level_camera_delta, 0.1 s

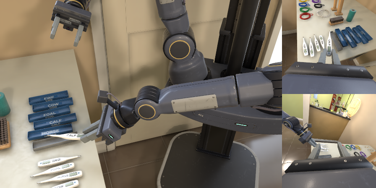R -225 436 757, -7 23 -97, -92 -40 -3, 57. L -159 636 558, -79 61 6, 8 1 100, 17. Camera 721, 0 65 76, 100 1 0

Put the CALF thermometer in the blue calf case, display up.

R518510482504493495489 L528486494501520500492
